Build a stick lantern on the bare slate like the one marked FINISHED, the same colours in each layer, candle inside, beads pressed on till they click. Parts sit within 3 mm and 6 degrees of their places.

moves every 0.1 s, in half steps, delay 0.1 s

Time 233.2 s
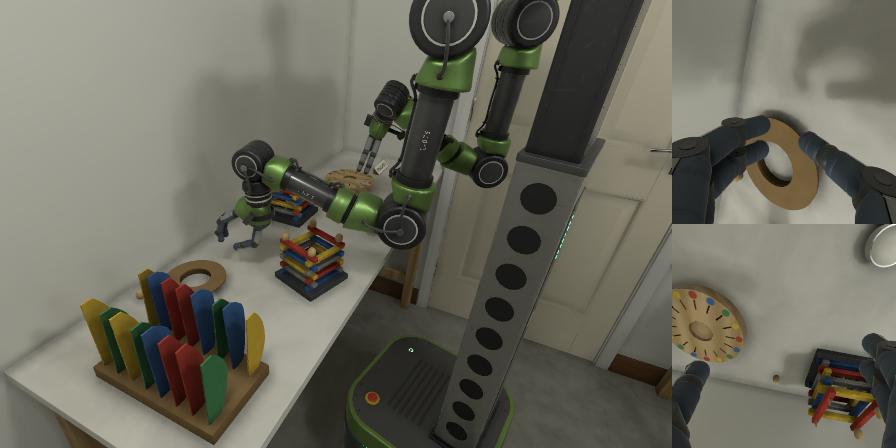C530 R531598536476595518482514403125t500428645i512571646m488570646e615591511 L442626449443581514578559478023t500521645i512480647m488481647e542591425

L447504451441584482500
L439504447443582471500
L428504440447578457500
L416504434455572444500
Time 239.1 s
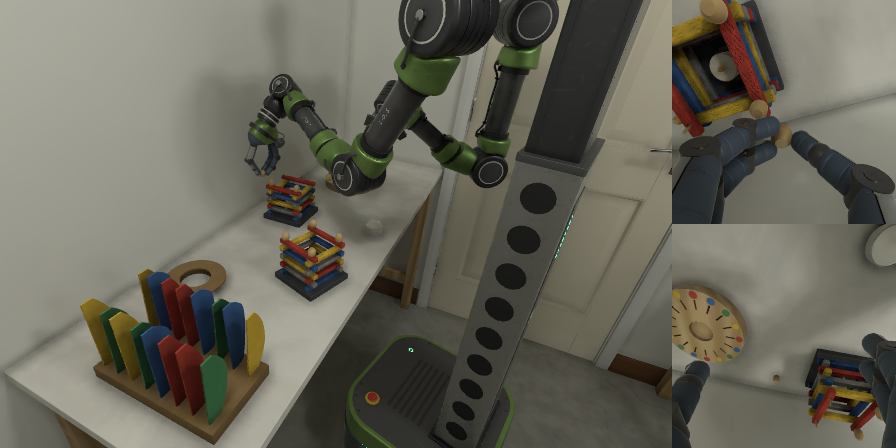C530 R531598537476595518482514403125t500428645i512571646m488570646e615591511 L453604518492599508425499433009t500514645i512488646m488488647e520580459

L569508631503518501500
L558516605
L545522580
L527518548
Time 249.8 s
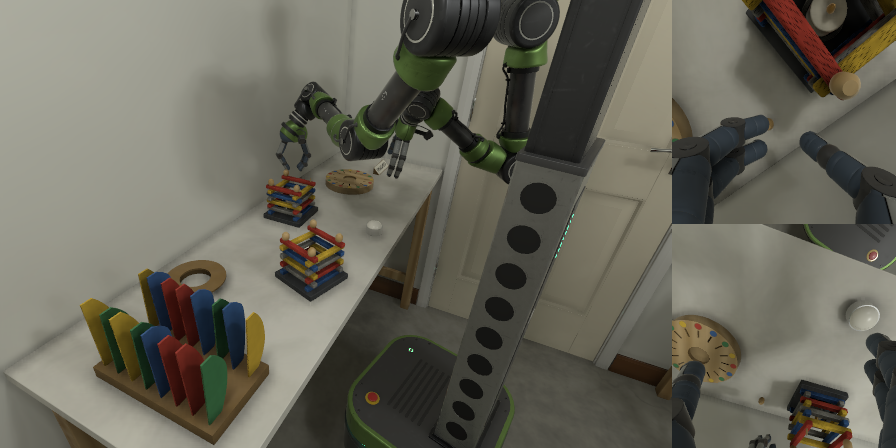C530 R550598531480597514496513401126t500424645i512574646m488575646e635589513 L472618555500600499404500470025t500522645i512479647m488479647e522567481

L507588551502538499500
L505572532
L503546516
hold
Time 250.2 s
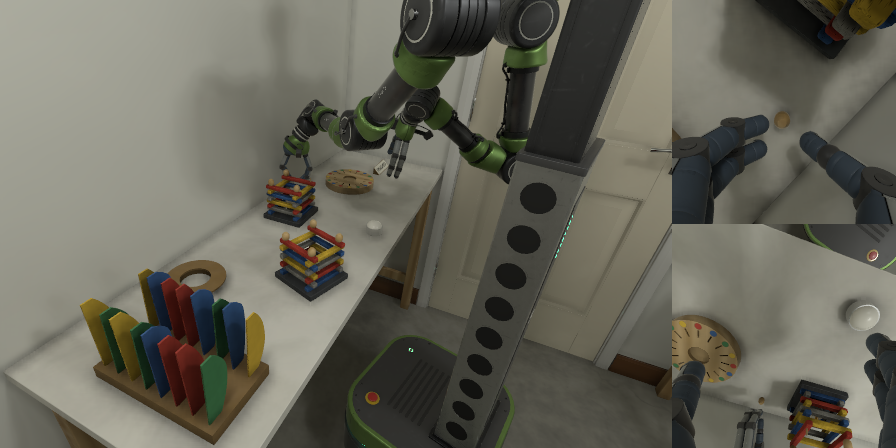C530 R550598531480597514496513401126t500424645i512574646m488575646e635589513 L473631564500600499400500490026t500522645i512479647m488479647e522562486

L502508499
hold
hold
hold
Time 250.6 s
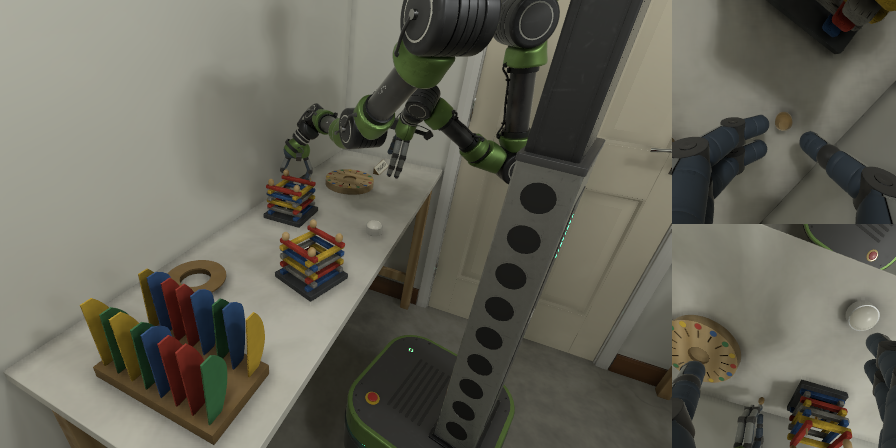C530 R550598531480597514496513401126t500424645i512574646m488575646e636589513 L473633564500600499400500491026t500522645i512479647m488479647e522562487

hold
hold
R501500496
R500500494
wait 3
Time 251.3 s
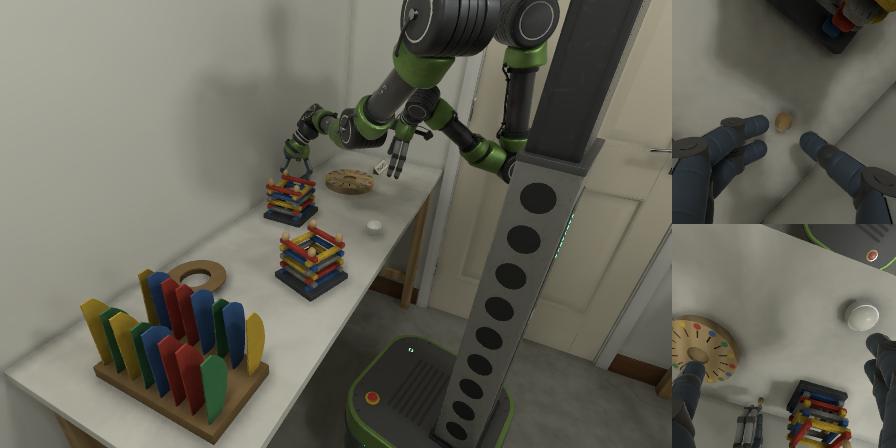C530 R550598531480597514496513401126t500424645i512574646m488575646e635589513 L473633564500600500400500491026t500522645i512479647m488479647e522562487

hold
L499508496
L496518495503498501500
L496530495
L499536496
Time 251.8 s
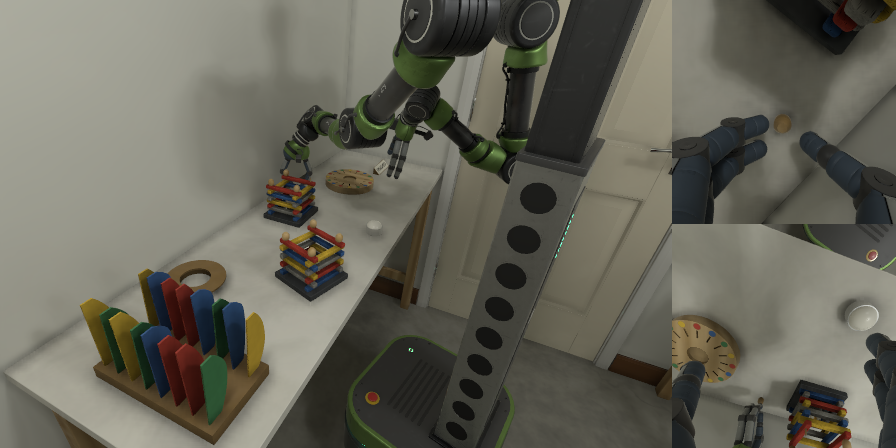C530 R550598531480597514496513401126t500424645i512574646m488575646e635589513 L473635564500600500400500491026t500522645i512479647m488479647e522562487

L499536498
L501530497
L501520497
hold
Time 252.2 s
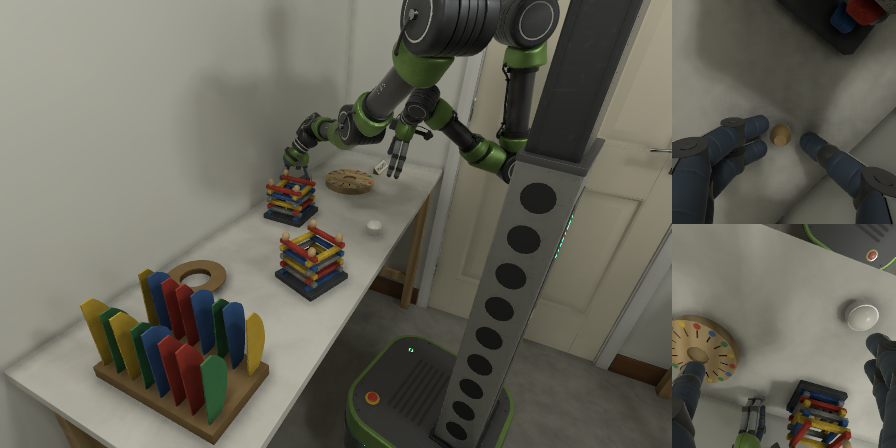C530 R550598531480597514496513401126t500424645i512574646m488575646e635589513 L472641564500600500400500490026t500522645i512479647m488479647e521560489

hold
Lt500496500i500505500m500506500
Lt500495500i500506500
Lt500495500i500506500m500506500
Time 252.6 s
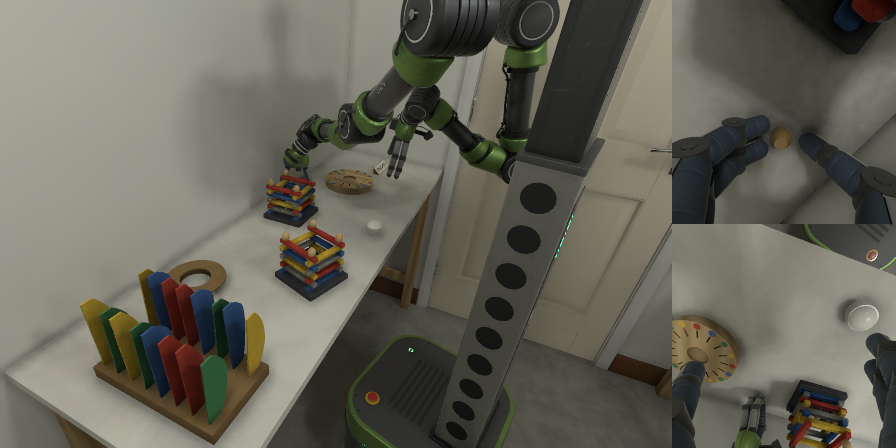C530 R550598531480597514496513401126t500424645i512574646m488575646e635589513 L472642564500600500400500490022t500520645i512481647m488481647e521559489

Lt500495500i500506499m500507499
Lt500495500i500506500m500506500
Lt500495500i500506500m500506500
Lt500499500i500501500m500501500
